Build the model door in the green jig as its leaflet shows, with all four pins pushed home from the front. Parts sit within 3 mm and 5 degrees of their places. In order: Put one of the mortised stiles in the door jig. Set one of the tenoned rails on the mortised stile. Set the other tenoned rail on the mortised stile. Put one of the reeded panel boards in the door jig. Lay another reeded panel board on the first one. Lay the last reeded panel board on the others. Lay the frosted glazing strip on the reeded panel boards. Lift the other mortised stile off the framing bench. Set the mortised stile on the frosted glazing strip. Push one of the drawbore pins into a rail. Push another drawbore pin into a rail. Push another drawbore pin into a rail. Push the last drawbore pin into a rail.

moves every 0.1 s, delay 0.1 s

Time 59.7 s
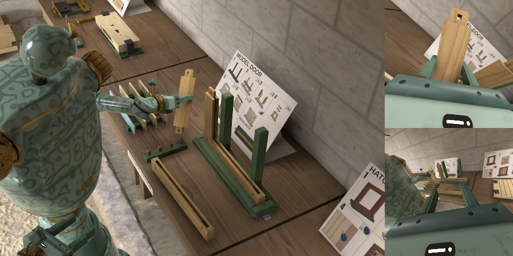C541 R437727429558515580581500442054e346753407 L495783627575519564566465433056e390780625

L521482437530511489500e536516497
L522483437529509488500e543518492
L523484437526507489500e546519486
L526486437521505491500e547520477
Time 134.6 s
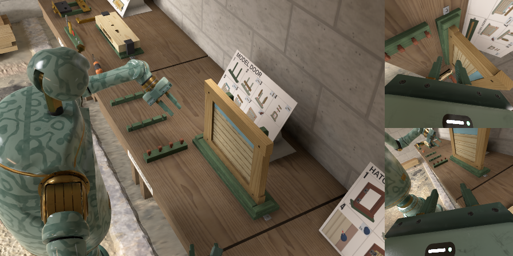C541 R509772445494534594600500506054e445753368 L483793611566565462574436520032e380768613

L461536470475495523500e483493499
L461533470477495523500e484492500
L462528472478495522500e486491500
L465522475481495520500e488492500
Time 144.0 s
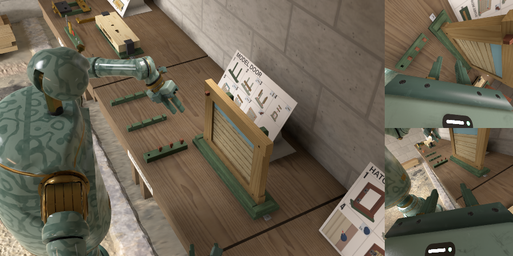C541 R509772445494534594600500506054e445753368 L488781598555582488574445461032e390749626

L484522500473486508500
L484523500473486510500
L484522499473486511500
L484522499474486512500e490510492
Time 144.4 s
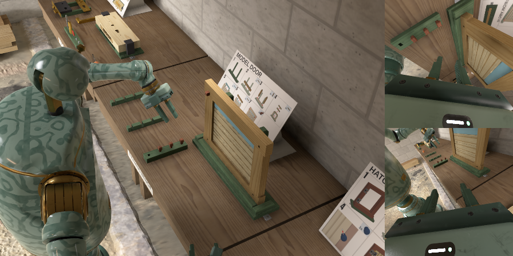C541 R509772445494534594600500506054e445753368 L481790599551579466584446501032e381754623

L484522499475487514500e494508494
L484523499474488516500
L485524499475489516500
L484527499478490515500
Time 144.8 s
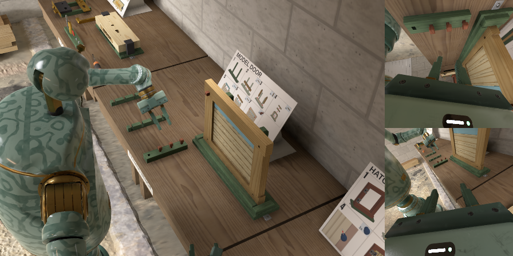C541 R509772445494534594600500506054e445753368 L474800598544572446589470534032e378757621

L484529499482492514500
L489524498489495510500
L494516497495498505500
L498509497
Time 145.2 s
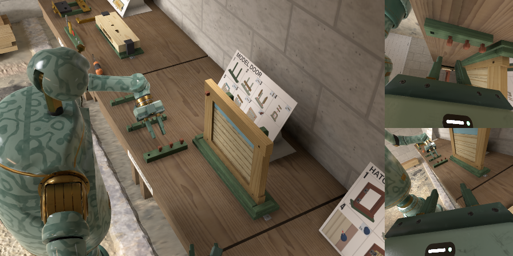C541 R509772445494534594600500506054e445753368 L468811598538564433587499549032e379759619

L499505499
L500502500500500500500
hold
hold
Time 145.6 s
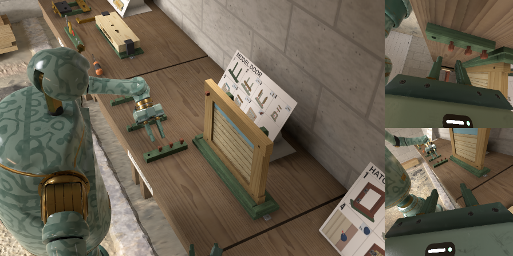C541 R509772445494534594600500506054e445753368 L468814597538563432587501549032e379761619

hold
L501505498
L502511495
L503516494
L503518494e505515491
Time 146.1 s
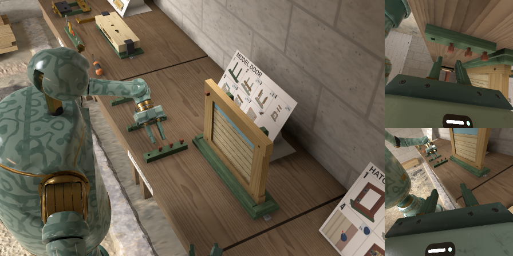C541 R509772445494534594600500506054e445753368 L468816596538563432587501549032e380762618

L503515495
L501510496500500500468
L501504498
hold
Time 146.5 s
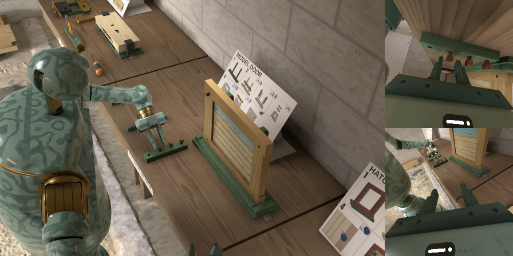C541 R509772445494534594600500506054e445753368 L469822594537563432587501549014e381767615

hold
hold
L499500500
L499498500
L499492500
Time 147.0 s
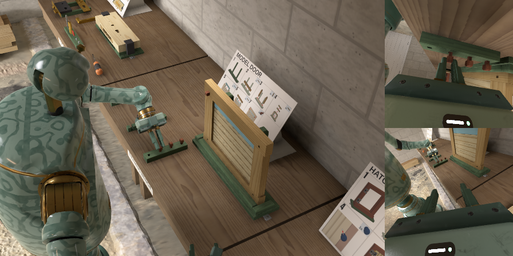C541 R509772445494534594600500506054e445753368 L469822593538563432587501549013e381767615

L500485500
L500480500
L501477498
L507476492501501499500
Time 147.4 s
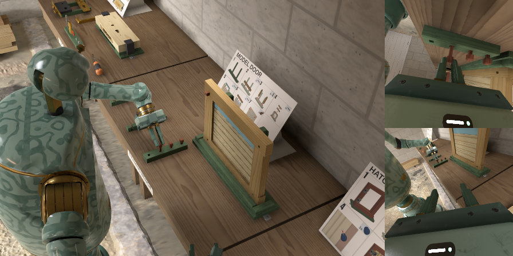C541 R509772445494534594600500506054e445753368 L469817594538564433587501549013e380764617

L514476485503502497500
L524475475508504493500e512502502
L531474468514506488500e518507500
L534475466519509485500e523509499
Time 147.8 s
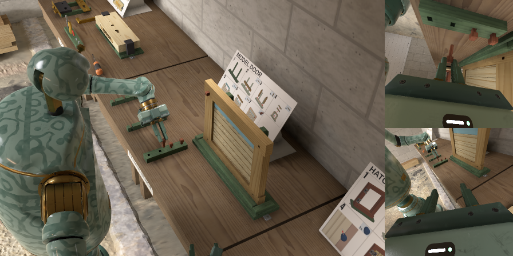C541 R509772445494534594600500506054e445753368 L475807588538566435589494546013e383761619

L532477469523511483500e527510498
L531479470525512483500e532512495
L531480470526512484500e539513492
L531480471527513486500e546512489
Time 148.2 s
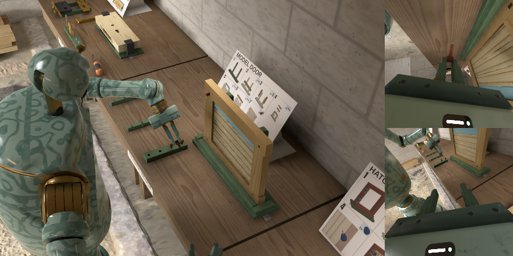C541 R509772445494534594600500506054e445753368 L489797574546574450589462525013e394765618

L531480471527513488500e551511486
L531480471527514489500e556508483
L530480471528514491500e558503480
L530480471528514493500e560498476
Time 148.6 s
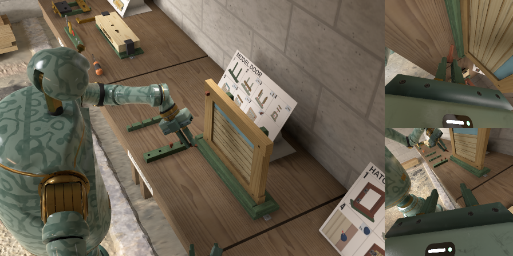C541 R509772445494534594600500506054e445753368 L502789561552580471582443489013e415770613

L531480471528515494500
L530481471528515496500
L530480471529515497500
L530480471529515499500
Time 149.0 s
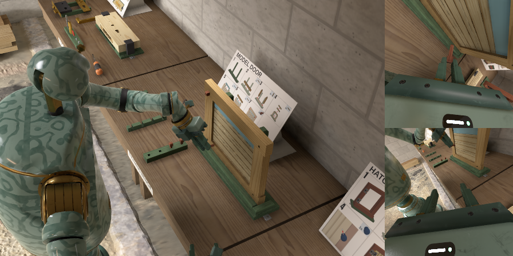C541 R509772445494534594600500506054e445753368 L515781549556583493570449450013e440767601

L531479471529515500500
L532479471528514502500
L534478470527513503500
L535478470521510503500
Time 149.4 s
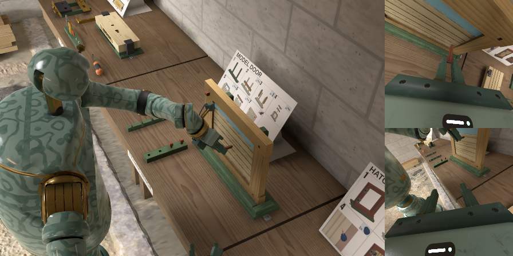C541 R509772445494534594600500506054e445753368 L528773537557581516555477420013e460757585

L533479473515507503500
L525485482507504501500
L516491491502502500500
L509496498
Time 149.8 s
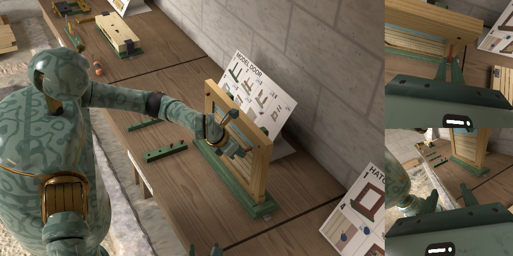C541 R510772445494534594600500506054e445753368 L541765526556577529546500411013e471745567

L504498500
hold
L500500500
hold
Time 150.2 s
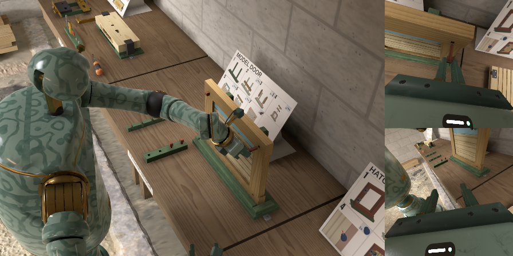C541 R509772445494534594600500506054e445753368 L544764525557577528545499411013e472744566

hold
L502499501
L504499503
L504499503
L504500503
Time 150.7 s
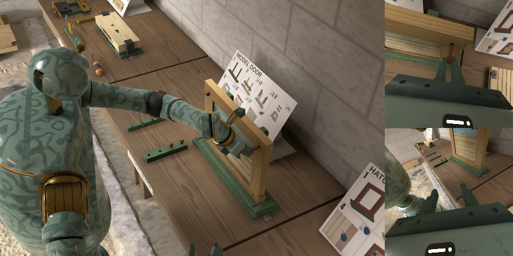C541 R509772445494534594600500506054e445753368 L545764526557577528545500411013e472743566

L504499503
L504499502
hold
hold
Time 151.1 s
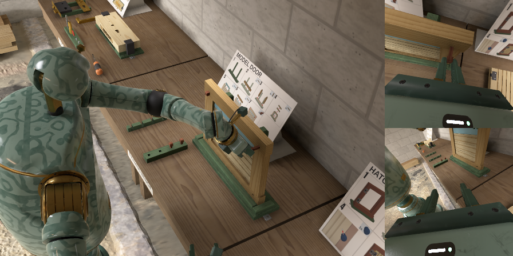C541 R509772445494534594600500506054e445753368 L547764526557577528546499411013e472743566

hold
L503500502
L508500505
L510499506
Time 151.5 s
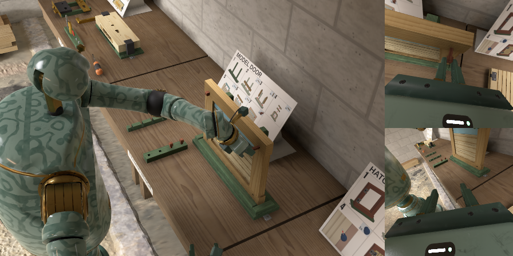C541 R509772445494534594600500506054e445753368 L548764527557577529546500411013e473742566

L509499505
L508500504
L506500503
L503500502
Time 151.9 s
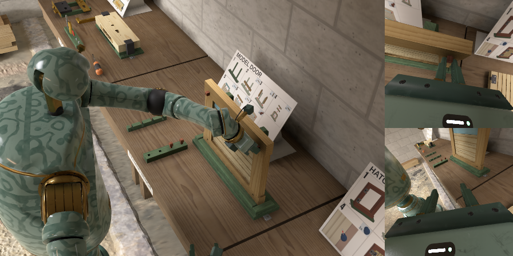C541 R509772445494534594600500506054e445753368 L552764529557577529546500411013e473741565

hold
hold
L500500501500500500519
hold
hold
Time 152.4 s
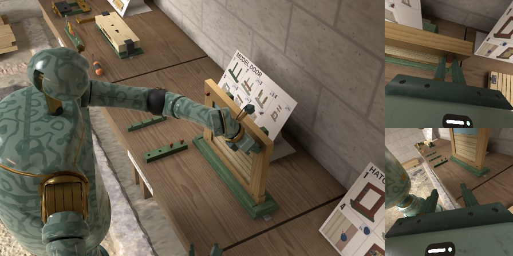C541 R509772445494534594600500506054e445753368 L552764529557577528545500411031e473740565

hold
L496498498
L490495494
L483493491
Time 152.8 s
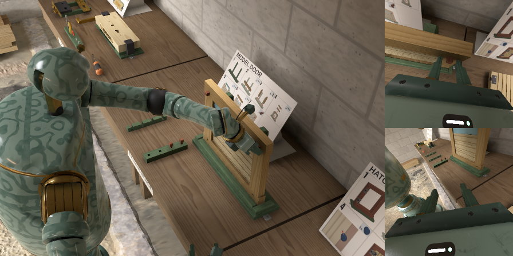C541 R509772445494534594600500506054e445753368 L552764529557577528545500411032e473740565

L479492490
L477496497499499500500
L476502508498499500500
L472511522493497499500e487518532
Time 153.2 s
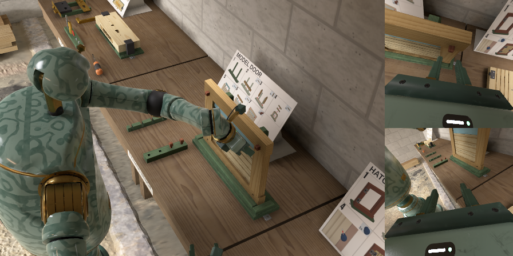C541 R509772445494534594600500506054e445753368 L544761526557577528546499411032e472743566

L468519532486493498500
L466523537480489497500
L468523537475487497500
L470522535471486498500
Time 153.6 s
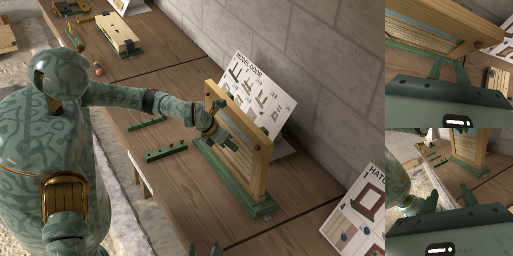C541 R509772445494534594600500506054e445753368 L532767538557580519553481417032e463753583

L471522533470485499500
L471522533470484501500
L471522534471484503500
L472521533471485504500
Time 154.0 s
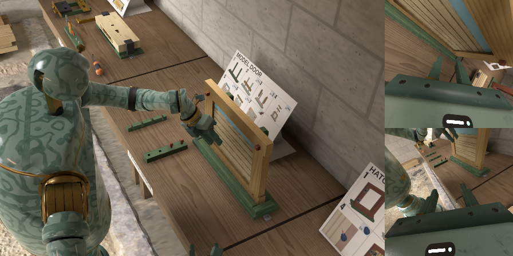C541 R509772445494534594600500506054e445753368 L520776552557582496567451445032e444764600

L472521533471485505500
L472521533472486507500e444506521
L473521533472486509500e447503517
L473522532473486511500e450498515
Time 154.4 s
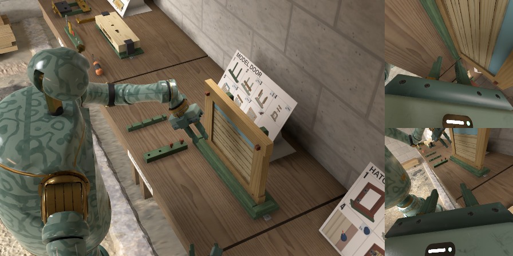C541 R509772445494534594600500506054e445753368 L508785566553581474580442484032e420768612

L472522533473486512500e455494512
L472521533473486513500
L473522532474487514500
L473523533475488516500
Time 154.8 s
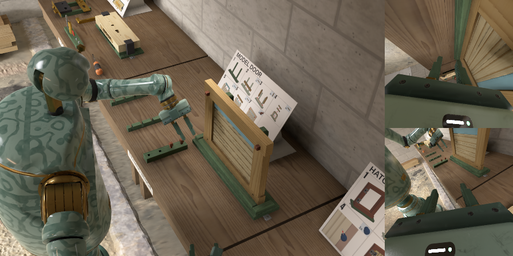C541 R509772445494534594600500506054e445753368 L497794580547575454588458522032e401767617

L471525535476489517500e481494503
L471526535480491515500e486497501
L472527534485494512500e490499500
L478524527491497508500
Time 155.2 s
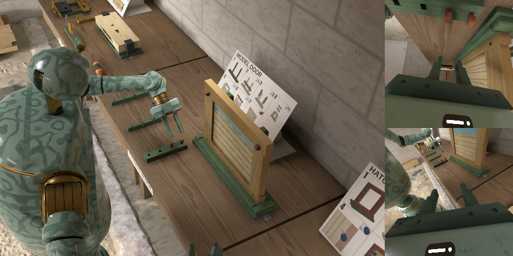C541 R509772445494534594600500506054e445753368 L485805594540566437588490546032e391764619

L487518516
L494512506
L498507501
L499503500
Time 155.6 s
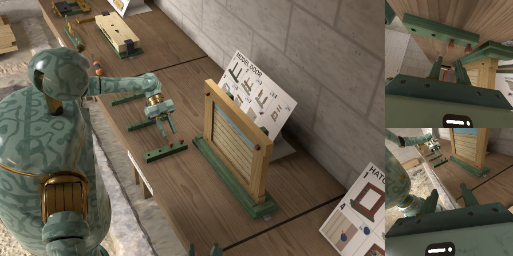C541 R509772445494534594600500506054e445753368 L479813602538563432587500549032e390764619

L500501500500500500500
hold
hold
hold
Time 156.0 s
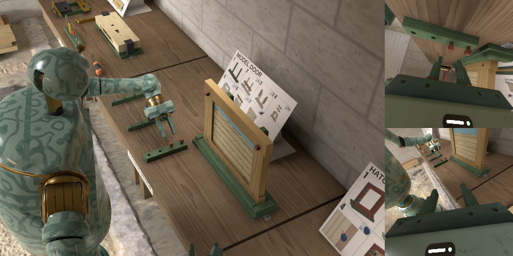C541 R509772445494534594600500506054e445753368 L478814602538563432587500549032e390765618

hold
L500505498
L501510495
L503515493
L504517494
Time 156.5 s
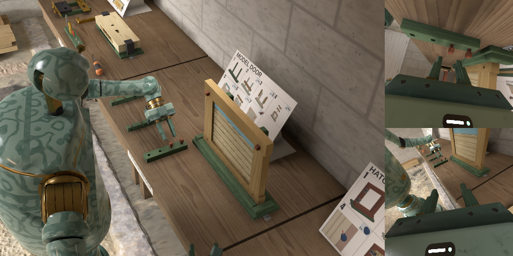C541 R509772445494534594600500506054e445753368 L479817601538563432587501549032e391766617

L503515495500501500500
L501510497500501501468
L500505498
hold
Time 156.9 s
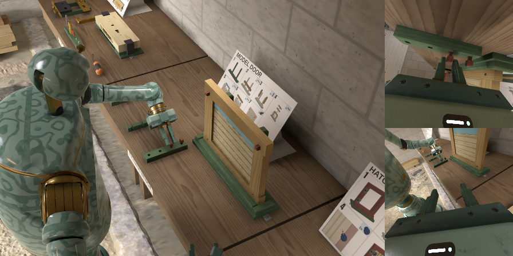C541 R509772445494534594600500506054e445753368 L480822599536563432588501548013e393769615

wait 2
L500500500
L500498500
L499492500
L499485500
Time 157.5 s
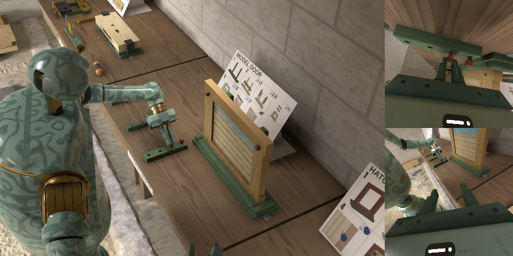C541 R509772445494534594600500506054e445753368 L480822599536563432588501548013e393769615

L500480499
L501478498500500499500
L505481492501500499500
L511487485502501498500e503502499
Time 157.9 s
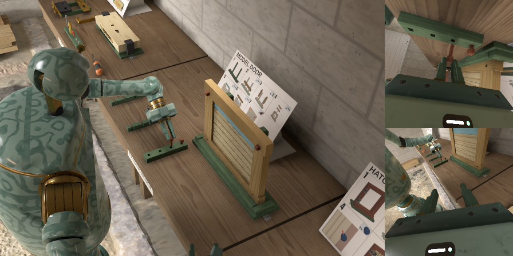C541 R509772445494534594600500506054e445753368 L480814598537564432588500548013e392766618

L520493473507503494500e509511493
L527497465513506489500e512516489
L529500463519508485500e514517487
L529501465522510483500e515518485
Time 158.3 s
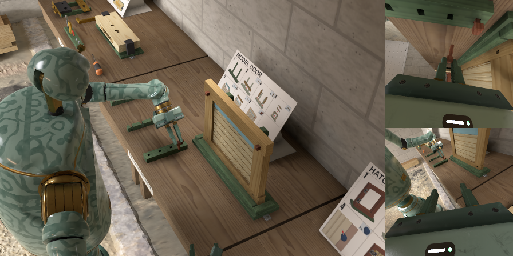C541 R509772445494534594600500506054e445753368 L489811587540568439590485542013e395769616

L528502468525511483500e518518483
L527503469526512484500e521518482
L526503469527513486500e524517481
L526503468527514487500e527516479
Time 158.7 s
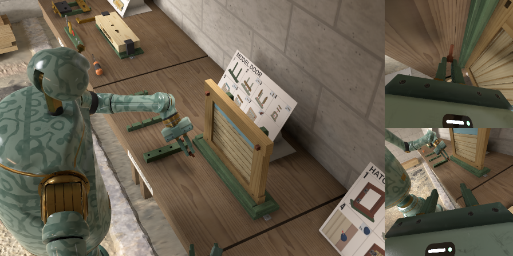C541 R509772445494534594600500506054e445753368 L501812573548576457587454515013e402776609

L526503469528514489500e530514477
L526504470528514491500
L526504470528514492500
L526504469529514493500
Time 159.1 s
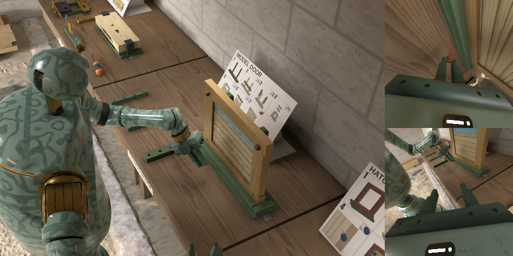C541 R509772445494534594600500506054e445753368 L512814560554581478578442477013e415782600

L525504469529514495500
L525504470529515497500
L525505470529515499500
L526505470529514501500
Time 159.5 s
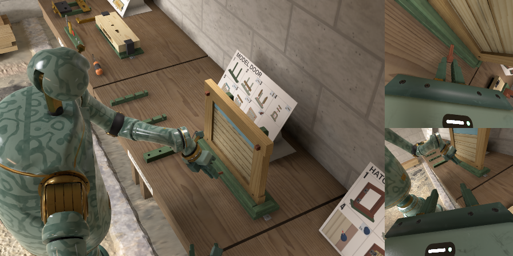C541 R509772445494534594600500506054e445753368 L523815547557582500565455439013e430784587

L527505468529514502500
L528506467528514503500e541484459
L529507467523511504500e538480458
L529508470517508504500
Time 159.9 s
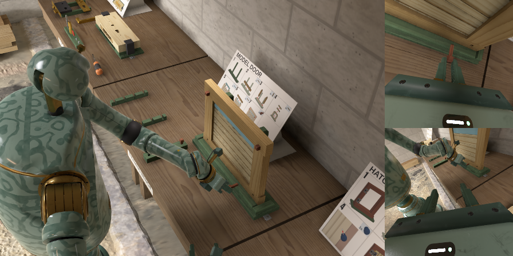C541 R509772445494534594600500506054e445753368 L534818533557579522551487415013e446780571

L523508478509505502500
L515507487504502501500
L507505496
L503503499
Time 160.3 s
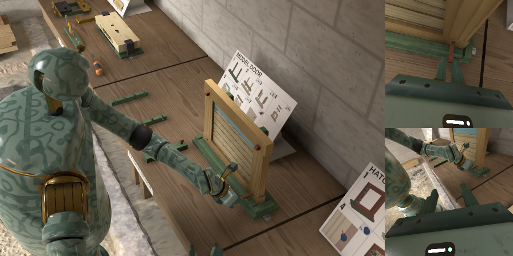C541 R509772445494534594600500506054e445753368 L543821525557577529546500411013e457773557

L501502500
hold
hold
hold
L501500502
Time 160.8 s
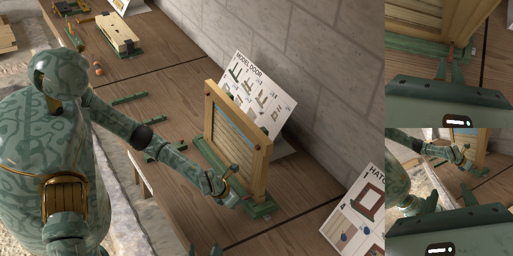C541 R509772445494534594600500506054e445753368 L544821524556577529546499411013e457772556

L503499503499501500500
L505499504
L505499503
L504500502
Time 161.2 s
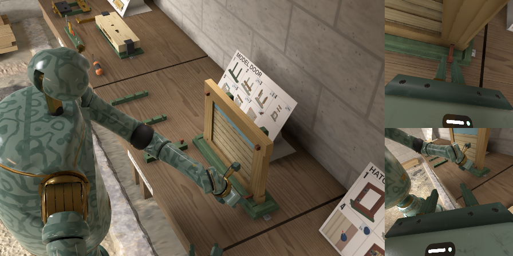C541 R509772445494534594600500506054e445753368 L545821526557578528545499411013e458771556

L503500502
L502500502
hold
hold
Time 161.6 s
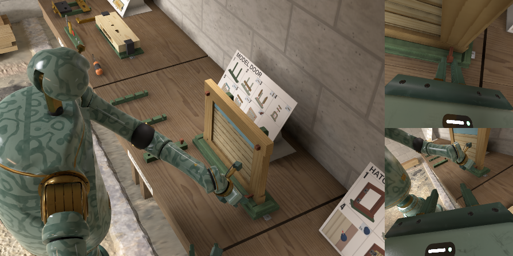C541 R509772445494534594600500506054e445753368 L547821526557578528545499411013e459770556

hold
L504500502
L508499504
L510499505
L510500505501500500500
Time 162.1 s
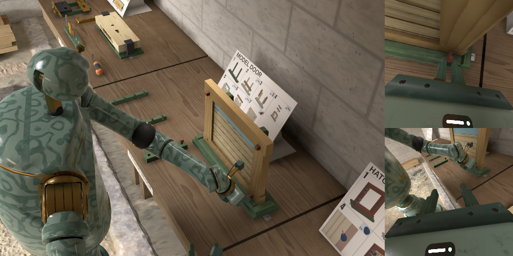C541 R509772445494534594600500506054e445753368 L549821527557578528545499411013e460769555

L508500504
L506500504
hold
hold
